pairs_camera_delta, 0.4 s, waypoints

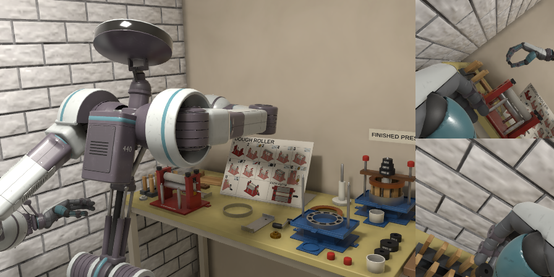R -195 55 1999, 6 97 25, -65 -15 75, 16, tips 21 39 153, 34 75 154, 9 77 154. L -492 288 1640, 100 1 -5, -5 24 -97, 60, tips 21 -18 153, 30 -98 155, 6 -98 154. Base. Camera 675, -5 -98 -20

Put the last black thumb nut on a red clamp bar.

R: position x=-1 y=+33 z=-90 rotation rx=-1.1 ry=-8.3 rz=-1.3 grip=-14 thumb thumb_x=+1 thumb_y=+11 thumb_z=-3 index index_x=-1 index_y=-5 index_z=-2 middle middle_x=+0 middle_y=-4 middle_z=-1 | L: position x=+0 y=+0 z=+0 rotation rx=-0.2 ry=-0.4 rz=+0.0 grip=-1 thumb thumb_x=+0 thumb_y=+0 thumb_z=+0 index index_x=+0 index_y=-1 index_z=+0 middle middle_x=+0 middle_y=+0 middle_z=+0 | base forward=+0 left=+0 turn_left=+0.0
